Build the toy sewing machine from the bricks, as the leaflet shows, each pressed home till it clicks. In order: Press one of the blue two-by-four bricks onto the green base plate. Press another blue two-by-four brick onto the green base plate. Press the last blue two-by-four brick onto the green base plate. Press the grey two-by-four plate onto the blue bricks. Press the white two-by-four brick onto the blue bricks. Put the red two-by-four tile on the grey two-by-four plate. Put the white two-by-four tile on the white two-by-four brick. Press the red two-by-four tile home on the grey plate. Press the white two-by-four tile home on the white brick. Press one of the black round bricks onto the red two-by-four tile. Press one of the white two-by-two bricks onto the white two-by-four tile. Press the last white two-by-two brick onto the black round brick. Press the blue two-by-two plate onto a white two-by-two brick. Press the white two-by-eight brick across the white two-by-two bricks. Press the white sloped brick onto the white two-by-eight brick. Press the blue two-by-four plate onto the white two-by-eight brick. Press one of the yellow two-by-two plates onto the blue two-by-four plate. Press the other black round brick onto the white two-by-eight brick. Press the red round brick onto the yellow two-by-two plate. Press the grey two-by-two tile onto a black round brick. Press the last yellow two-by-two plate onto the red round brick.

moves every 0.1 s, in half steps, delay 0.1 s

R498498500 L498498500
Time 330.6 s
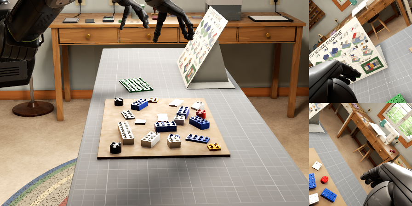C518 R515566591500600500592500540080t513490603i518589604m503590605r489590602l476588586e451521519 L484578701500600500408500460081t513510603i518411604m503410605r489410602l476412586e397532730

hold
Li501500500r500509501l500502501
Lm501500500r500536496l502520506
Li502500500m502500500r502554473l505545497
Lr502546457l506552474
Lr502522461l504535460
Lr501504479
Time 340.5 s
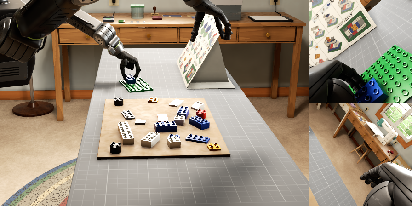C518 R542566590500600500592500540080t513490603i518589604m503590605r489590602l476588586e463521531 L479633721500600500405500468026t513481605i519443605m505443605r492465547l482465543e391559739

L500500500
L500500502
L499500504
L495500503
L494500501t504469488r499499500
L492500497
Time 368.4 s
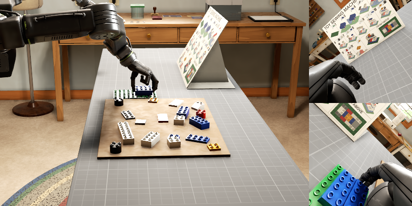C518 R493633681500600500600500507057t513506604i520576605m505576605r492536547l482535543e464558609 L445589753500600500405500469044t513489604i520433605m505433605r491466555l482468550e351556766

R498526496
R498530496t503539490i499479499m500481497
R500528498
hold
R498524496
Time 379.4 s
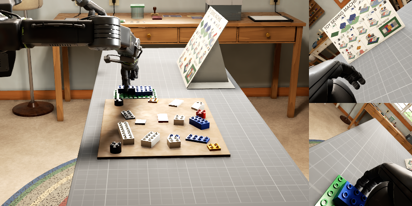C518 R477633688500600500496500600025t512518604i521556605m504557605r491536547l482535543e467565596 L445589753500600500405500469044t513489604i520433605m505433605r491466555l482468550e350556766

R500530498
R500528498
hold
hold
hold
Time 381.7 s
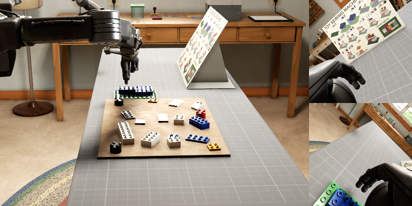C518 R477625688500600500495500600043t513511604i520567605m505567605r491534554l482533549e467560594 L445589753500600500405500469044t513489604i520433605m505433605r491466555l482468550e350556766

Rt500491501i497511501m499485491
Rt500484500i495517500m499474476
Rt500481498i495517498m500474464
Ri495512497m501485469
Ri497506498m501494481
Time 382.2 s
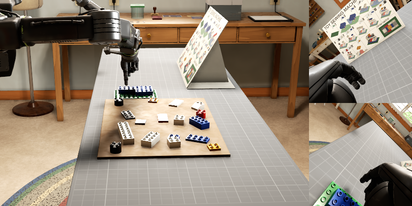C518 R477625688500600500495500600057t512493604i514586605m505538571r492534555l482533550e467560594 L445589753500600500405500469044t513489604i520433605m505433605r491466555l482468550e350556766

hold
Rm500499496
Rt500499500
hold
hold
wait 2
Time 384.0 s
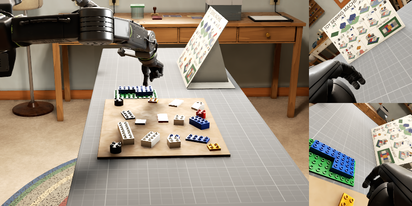C518 R501621655500600502536499593025t513513592i513564591m505537561r492534555l482533549e463555568 L445589753500600500405500469044t513489604i520433605m505433605r491466555l482468550e350556766

R581500379500542498500
R583502379500542498500
R583504379500542498500e481508460
R583506379500544498500e484502471
R581508381500544498500
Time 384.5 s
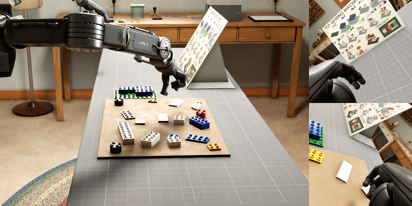C518 R521622626502600502566497575030t513510591i513568592m505537562r492534556l482533550e458557553 L445589752500600500405500469044t513489604i520433605m505433605r491466555l482468550e350556766

R576510388500540498500
R569512400500536498500
R555514420500528498500
R539516443500520498500
R521512470
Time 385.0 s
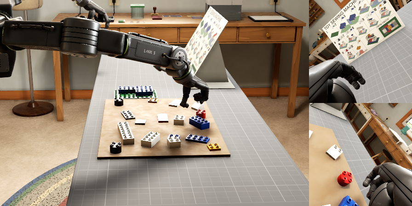C518 R537624604503600502583497555030t513510591i513568592m505537562r492534556l482533550e456560551 L445589752500600500405500469044t513489604i520433605m505433605r491466555l482468550e350556766

R507506487498506500500
hold
hold
hold
hold
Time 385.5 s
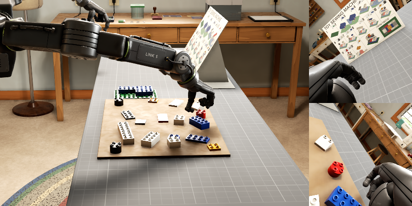C518 R538626601503600501586497552030t513510591i513568592m505537562r492534556l482533550e457560551 L445589752500600500405500469044t513489604i520433605m505433605r491466555l482468550e350556766

hold
R498498502
R498498504
hold
hold
hold
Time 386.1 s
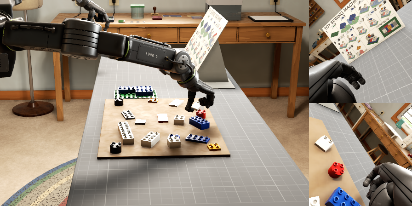C518 R538626602503600501586497552030t513510591i513568592m505537562r492534556l482533550e457560551 L445589752500600500405500469044t513489604i520433605m505433605r491466555l482468550e350556766

R498526500502498498500t500502500i500497500
R498550500t500505500i500495500e507518513
R498556500e509520515
R498540500t501505500i501495500e507516511
R496522500i501495500
Ri501495500
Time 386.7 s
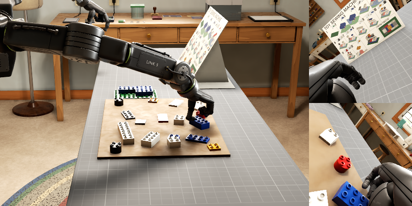C518 R539634602503600502585496552022t513515591i514563592m505537562r492534556l482533550e458564553 L445589752500600500405500469044t513489604i520433605m505433605r491466555l482468550e350556766

Rt500501500i500495500
Rt500502500i500495500
Rt500503500i500495500
Rt500501499i500499499
Rt500503499i501497498m500500499r500500499l500500499
Rt500504499i501496498m500500497r500500497l500500498
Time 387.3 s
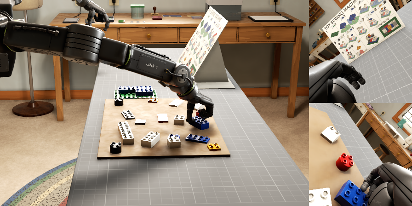C518 R538635602503600502585496552017t514517591i514557592m505537562r492534556l482533550e458564553 L445589752500600500405500469044t513489604i520433605m505433605r491466555l482468550e350556766

Ri501495499
Rt501504499i501494498m500500497l501500498
Rt501505498i501493497m500500497r500500498l501501498
Rt500506498i501492497r500500498
hold
R498498500t500506498m500500497r500500498l500500498
R500492500
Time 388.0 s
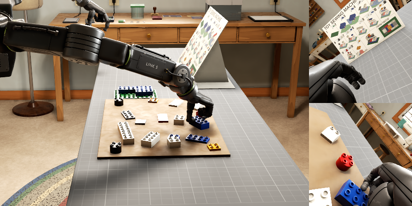C518 R538635602503600502585496552016t514518591i514558592m505537557r492534551l482534547e458564553 L445589752500600500405500469044t513489604i520433605m505433605r491466555l482468550e350556766

R500484500
R498470498m500501498r500500498l500500498
R494456501500498500500
R480444520500492500500
R464442545500482500500
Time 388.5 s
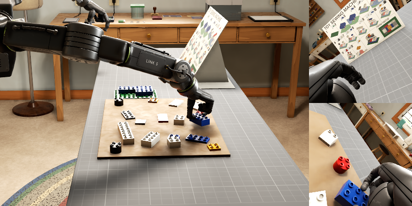C518 R538629602503600502585496553017t514518591i514558592m505538553r492534549l482534544e457561552 L445589752500600500405500469044t513489604i520433605m505433605r491466555l482468550e350556766

R441452575502470500500r500501499l500501499e494472495
R421468596502460502500
R410482611502456502500
R406490616502454502500
R405494618502452502500r500501499e516496529
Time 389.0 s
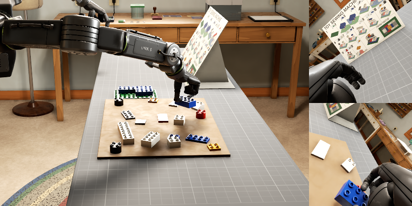C518 R524621620502600503569496572017t514518591i514558592m505538553r492535548l482535543e457557552 L445589752500600500405500469044t513489604i520433605m505433605r491466555l482468550e350556766

R403496618502450504500e521496540
R403498618502452504500
R403500618504452504500
R403502618504452504500
R403506618502452504500e528510573
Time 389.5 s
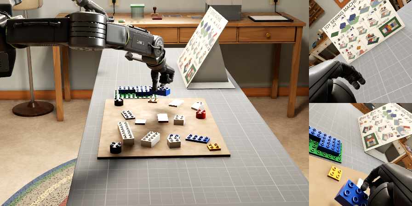C518 R506621643499600504543496590017t514518591i514558592m505538553r492536547l482535543e460556559 L445589753500600500405500469044t513489604i520433605m505433605r491466555l482468550e350556766

R406506616502452502500
R406510616502452502500
R410512609502456502500
R419516597502460502500e515526582
R440520571502470502500e510526567
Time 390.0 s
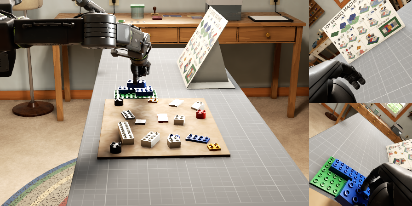C518 R484623671495600504505497600017t514518591i514558592m505538553r492536547l482535543e466561579 L445590753500600500405500469044t513489604i520433605m505433605r491466555l482468550e350556766

R460524547502480502500e506524549
R480518522
hold
hold
hold
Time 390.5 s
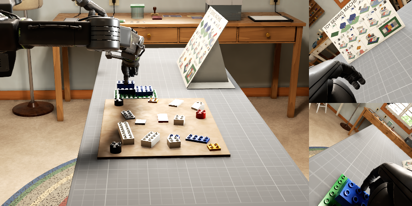C518 R477627680494600504494496600017t514518591i514558592m505538553r492536547l482535543e467564585 L445589753500600500405500469044t513489604i520433605m505433605r491466555l482468550e350556766

hold
hold
R500498496
R501498494
hold
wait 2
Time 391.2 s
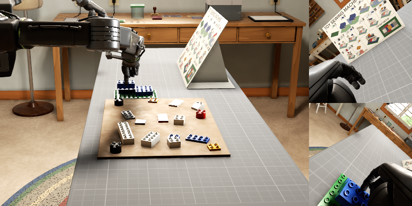C518 R477627679494600504494496600017t514518591i514558592m505538553r492536547l482535543e467564585 L445589753500600500405500469044t513489604i520433605m505433605r491466555l482468550e350556766

R498504496500496498500
R500510496498494498500
R500524496
R500534496
R500532498
R502520500
